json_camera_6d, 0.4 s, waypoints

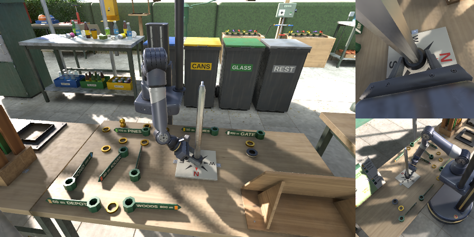R 97 201 972, 77 54 35, 0 54 -84, 57. Base. Camera 729, 0 -84 -54
{"arm": {"position": [0.097, 0.201, 0.972], "rotation": [0.639, -0.644, -0.421, -0.004, 0.545, -0.839], "gripper": 0.057}, "base": [0.000, 0.000, 0.000]}

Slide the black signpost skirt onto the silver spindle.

{"arm": {"position": [0.097, 0.207, 0.976], "rotation": [0.640, -0.643, -0.421, -0.003, 0.545, -0.838], "gripper": 0.072}, "base": [0.000, 0.000, 0.000]}
